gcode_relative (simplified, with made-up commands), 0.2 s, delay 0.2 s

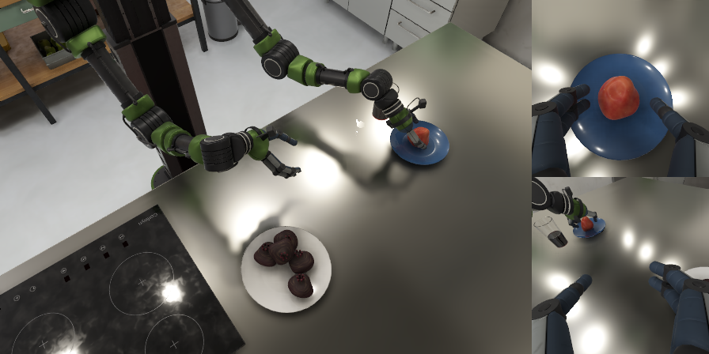R 679 97 186, 46 69 -55, 82 -58 -3, 80, tips 0 -49 146, 12 48 146, -12 47 147. L 770 531 55, 30 57 -76, 89 -46 0, 84, tips 0 51 145, 12 -50 147, -12 -50 147. Camera 1200 -298 1060, -48 28 -83, 57 82 -5

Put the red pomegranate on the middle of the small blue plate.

T1 G91 G1 X0.0 Y0.0 Z0.0 A0.0 B0.0 C0.0 S80.6
T2 G91 G1 X-5.2 Y-8.8 Z23.4 A0.0 B0.0 C0.0 S84.2
